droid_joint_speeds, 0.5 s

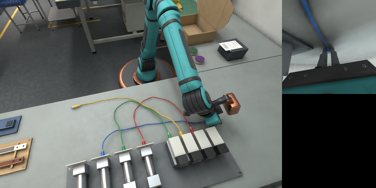R joints -17 12 100 45 68 -99, 706 349 18, -10 65 -75, -99 -15 0, 13. Camera 1035 35 625, -60 -6 -80, -7 100 -3

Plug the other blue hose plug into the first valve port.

[0.02, -0.16, 0.09, -0.01, -0.28, 0.42, 1.00]
